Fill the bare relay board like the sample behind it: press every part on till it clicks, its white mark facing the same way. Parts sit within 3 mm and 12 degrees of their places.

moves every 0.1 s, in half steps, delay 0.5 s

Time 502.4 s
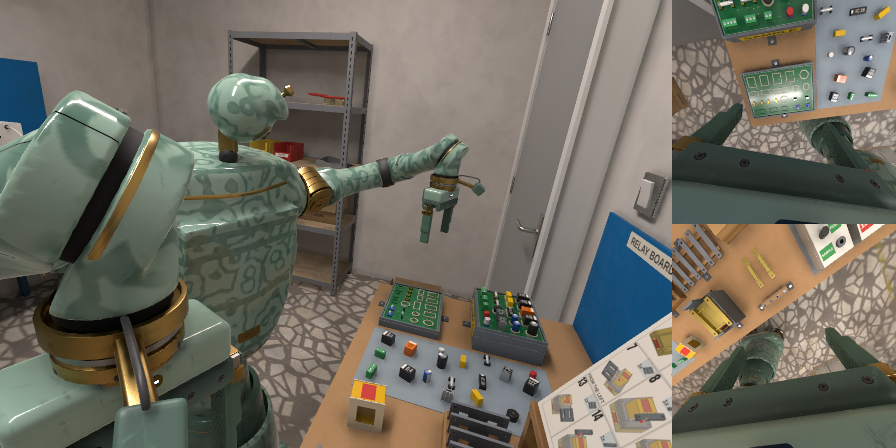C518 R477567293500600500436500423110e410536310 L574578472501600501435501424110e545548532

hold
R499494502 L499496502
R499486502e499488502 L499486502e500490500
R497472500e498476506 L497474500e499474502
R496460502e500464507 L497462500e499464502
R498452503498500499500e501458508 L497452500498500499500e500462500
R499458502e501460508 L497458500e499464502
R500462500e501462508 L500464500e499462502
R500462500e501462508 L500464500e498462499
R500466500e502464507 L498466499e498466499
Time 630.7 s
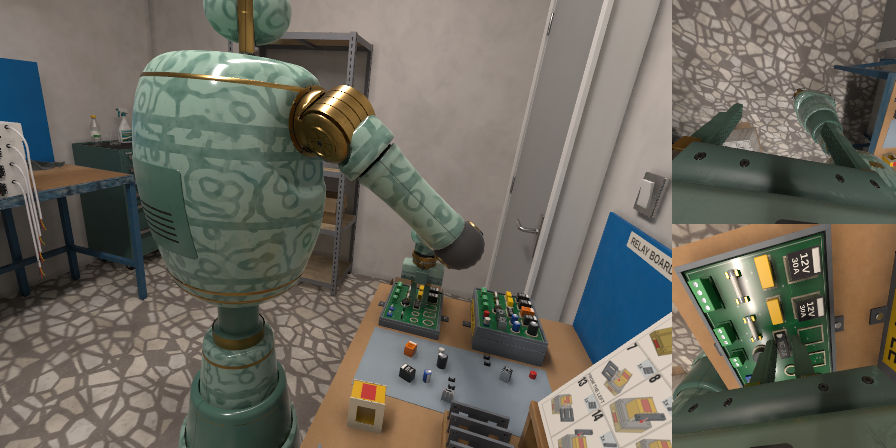C518 R570633476500600500595499468021e565558406 L424532578499600500578501437110e365502547

R495452496
R493450480500504500500
R488470456500508500514
R479486421500514500500
R471496393500520500500
R467500379499522502500
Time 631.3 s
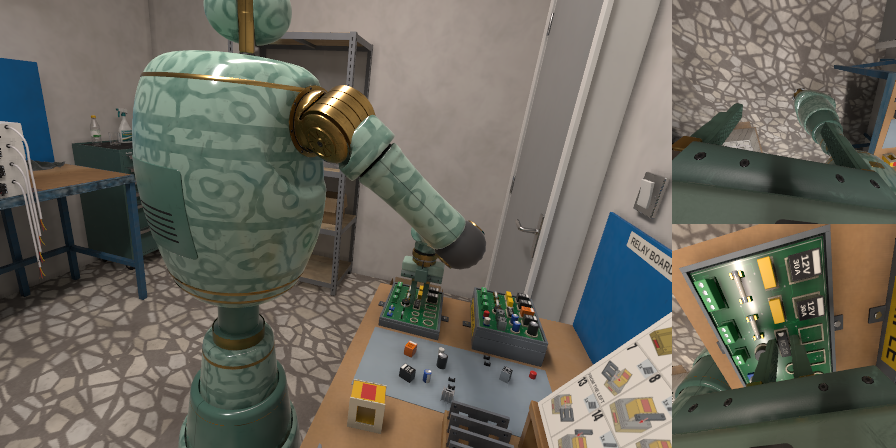C518 R570630477500600500595500468019e565558406 L424532578499600500578501437110e365502547

R463502376500524503500
R467504379499524502500
R469508386500522500500
R477514415500516500500
R484520448499510502500
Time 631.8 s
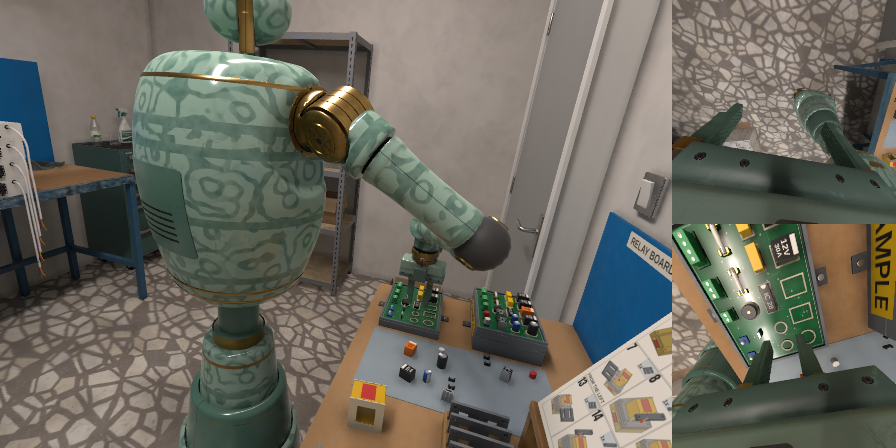C518 R565624458501600500590499457033e568551391 L424532578499600500578501437110e365502547

R493524477
R499524492
R501516498
hold
hold
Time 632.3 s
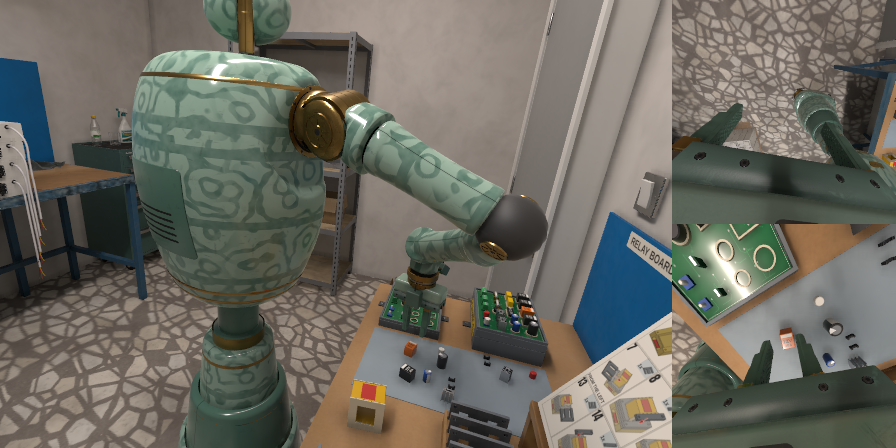C518 R558626432501600501581500442033e567536369 L424532578499600500578501437110e365502547

hold
hold
R498512499
R497522498500498500500
R498528499
R501528498
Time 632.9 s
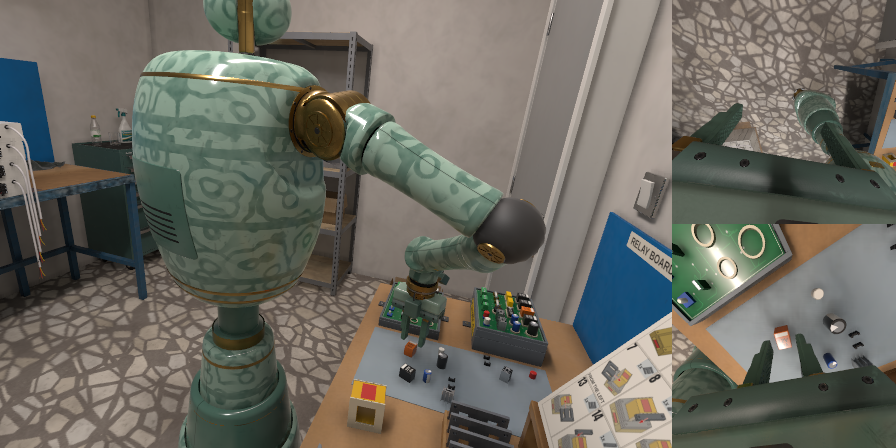C518 R557630430500600500581500441033e566537368 L424532578499600500578501437110e365502547

R500518500
R500508500
hold
hold
R498498499501500498467
